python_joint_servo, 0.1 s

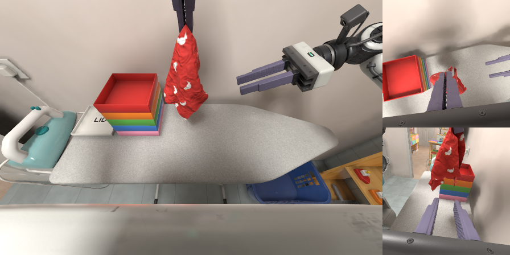R joints 54 61 -41 100 -47 73 120, 450 -146 1115, 0 92 -39, 100 0 0, 34. L joints 132 14 -89 86 -70 95 -112, 454 11 1252, 38 -4 -93, -9 -100 0, 3. Torso joints 383. Base. Head 0 55. Camera 142 0 1341, 57 0 -82, 0 -100 0
right.servo_j([0.946, 1.060, -0.712, 1.738, -0.824, 1.273, 2.095])
right.gripper.move(0.034)
left.servo_j([2.306, 0.251, -1.557, 1.504, -1.227, 1.657, -1.946])
left.gripper.move(0.003)
torso.move(0.383)
base.move(0.000, 0.000, 0.000)
head.move(0.001, 0.959)

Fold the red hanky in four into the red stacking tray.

left.gripper.move(0.006)
head.move(-0.001, 0.958)
